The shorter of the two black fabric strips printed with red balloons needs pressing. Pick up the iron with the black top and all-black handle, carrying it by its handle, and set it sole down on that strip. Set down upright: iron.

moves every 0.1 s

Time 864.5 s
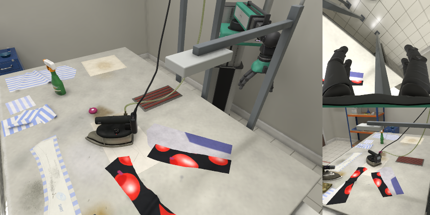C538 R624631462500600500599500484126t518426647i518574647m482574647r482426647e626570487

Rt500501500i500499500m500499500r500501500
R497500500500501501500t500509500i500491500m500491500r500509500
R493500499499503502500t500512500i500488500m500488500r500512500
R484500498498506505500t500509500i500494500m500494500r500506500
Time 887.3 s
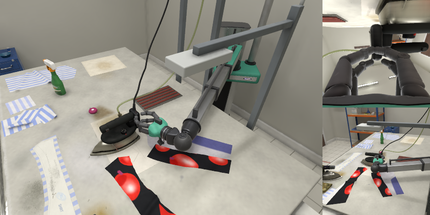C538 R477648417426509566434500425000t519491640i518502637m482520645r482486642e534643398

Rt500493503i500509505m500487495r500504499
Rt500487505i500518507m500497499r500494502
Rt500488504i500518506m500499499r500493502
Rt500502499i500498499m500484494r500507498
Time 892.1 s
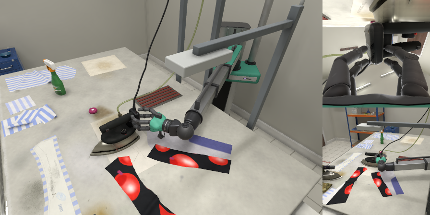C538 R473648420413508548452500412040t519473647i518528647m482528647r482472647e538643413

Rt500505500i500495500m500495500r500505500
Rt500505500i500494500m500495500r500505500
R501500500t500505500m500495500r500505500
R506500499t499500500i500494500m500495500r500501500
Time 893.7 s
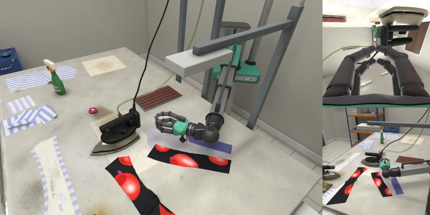C538 R498648415413508548452500412000t518492647i518508647m482508647r482491647e561643408

Rt500495500i500505500m500505500r500496500
R496500500500499500500t500486500i500515500m500514500r500486500
R491501500t500478500i500523500m500523500r500478500
R486501501
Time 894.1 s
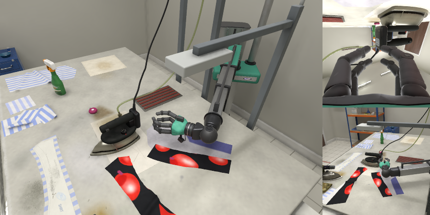C538 R495648415412508547452500412030t518476647i518522647m482522647r482478647e559643409

R482501501m500512500
R480500502500500500500
R479500503
R480500503
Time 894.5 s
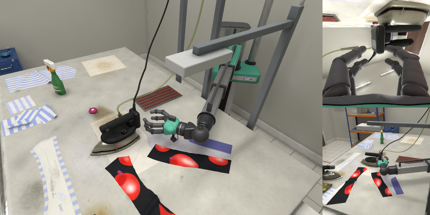C538 R486648416412509548452500412044t518470647i518530647m482530647r482470647e552643409

R482501504
R483500505
R484500506
R485500505
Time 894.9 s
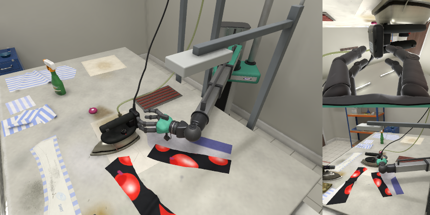C538 R479648418412509548452500412044t518470647i518530647m482530647r482470647e545643411

R487500505
R488500505
R489500506
R491501505
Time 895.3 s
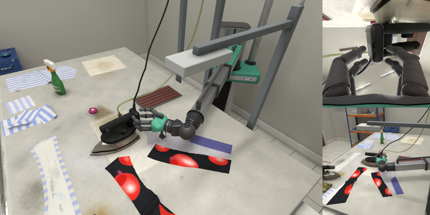C538 R474648420412509547452500412044t518470647i518530647m482530647r482470647e540643413

R493500503
R496500502
hold
hold
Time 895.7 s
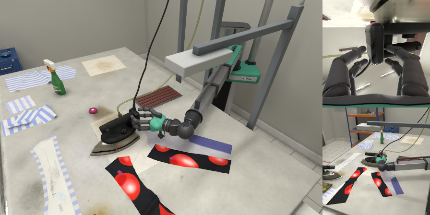C538 R473648421412509547453500412045t518470647i518531647m482530647r482470647e538643414

Ri500499500
Rt500504500i500495500m500496500r500505500
R500500500t500505500m500495500
Rt500505500m500495500r500505500
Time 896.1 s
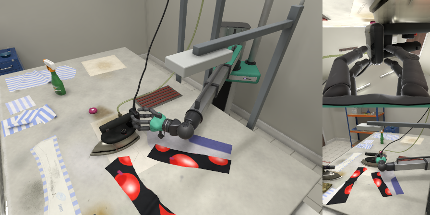C538 R473648420412509547453500412039t518474647i518529647m482527647r482474647e538643414

Rt500505500i500494500m500495500r500505500
Rt500505500m500495500r500505500
Rt500505500i500494500m500495500r500505500
Rt500505500i500494500m500499500r500501500
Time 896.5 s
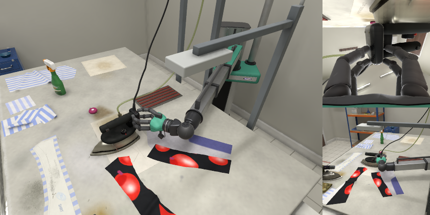C538 R473648420412509547453500412034t518478647i518528647m482524647r482477647e538643413

Rt500499500
Ri500493499m500500499r500500499
hold
Ri500493499
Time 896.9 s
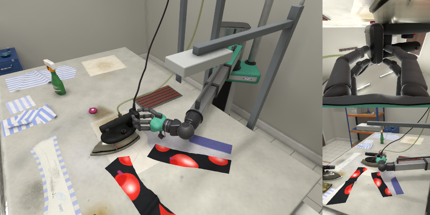C538 R473648420412509547453500412033t518477647i518526647m482524647r482476647e539643413

Rt500501500i500493499
hold
hold
hold
